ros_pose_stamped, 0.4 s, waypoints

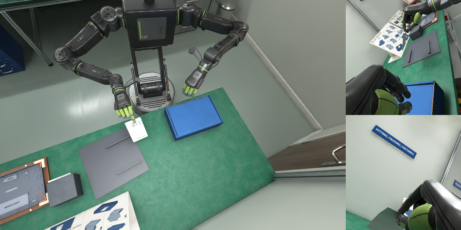R 613 -181 1027, 82 21 -54, 55 0 83, 0, tips 15 42 124, 16 54 125, 6 44 66, -10 42 59, -21 41 53. L 487 119 1000, 17 -20 -97, -62 74 -26, 4, tips 15 -37 125, 21 -56 126, 4 -57 126, -13 -57 122, -28 -59 109. Base. Camera 897 -132 1740, -35 18 -92, 22 97 10
right_pose: {position: {x: 0.6132, y: -0.1811, z: 1.0272}, orientation: {x: 0.583, y: 0.655, z: 0.399, w: 0.267}}
right_gripper: {position: 0.0000}
right_thumb: {thumb_x: 0.0151, thumb_y: 0.0417, thumb_z: 0.1237}
right_index: {index_x: 0.0164, index_y: 0.0537, index_z: 0.1246}
right_middle: {middle_x: 0.0063, middle_y: 0.0439, middle_z: 0.0663}
right_ring: {ring_x: -0.0097, ring_y: 0.0417, ring_z: 0.0587}
right_little: {little_x: -0.0214, little_y: 0.0405, little_z: 0.0533}
left_pose: {position: {x: 0.4867, y: 0.1191, z: 1.0003}, orientation: {x: -0.338, y: 0.932, z: -0.123, w: 0.047}}
left_gripper: {position: 0.0045}
left_thumb: {thumb_x: 0.0147, thumb_y: -0.0371, thumb_z: 0.1246}
left_index: {index_x: 0.0213, index_y: -0.0564, index_z: 0.1259}
left_middle: {middle_x: 0.0037, middle_y: -0.0568, middle_z: 0.1257}
left_ring: {ring_x: -0.0127, ring_y: -0.0572, ring_z: 0.1220}
left_little: {little_x: -0.0275, little_y: -0.0593, little_z: 0.1094}
base: {forward: 0.0000, left: 0.0000, turn_left: 0.000}

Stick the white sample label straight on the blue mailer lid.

right_pose: {position: {x: 0.6128, y: -0.1802, z: 1.0277}, orientation: {x: 0.582, y: 0.656, z: 0.399, w: 0.268}}
right_thumb: {thumb_x: 0.0158, thumb_y: 0.0446, thumb_z: 0.1228}
right_index: {index_x: 0.0169, index_y: 0.0505, index_z: 0.1235}
right_middle: {middle_x: 0.0062, middle_y: 0.0438, middle_z: 0.0661}
right_ring: {ring_x: -0.0099, ring_y: 0.0411, ring_z: 0.0589}
right_little: {little_x: -0.0210, little_y: 0.0411, little_z: 0.0539}
left_pose: {position: {x: 0.4864, y: 0.1202, z: 1.0002}, orientation: {x: -0.338, y: 0.932, z: -0.123, w: 0.047}}
left_gripper: {position: 0.0038}
left_thumb: {thumb_x: 0.0146, thumb_y: -0.0373, thumb_z: 0.1245}
left_index: {index_x: 0.0213, index_y: -0.0563, index_z: 0.1259}
left_middle: {middle_x: 0.0037, middle_y: -0.0569, middle_z: 0.1257}
left_ring: {ring_x: -0.0127, ring_y: -0.0571, ring_z: 0.1220}
left_little: {little_x: -0.0275, little_y: -0.0592, little_z: 0.1094}
base: {forward: -0.0039, left: 0.0784, turn_left: -0.053}
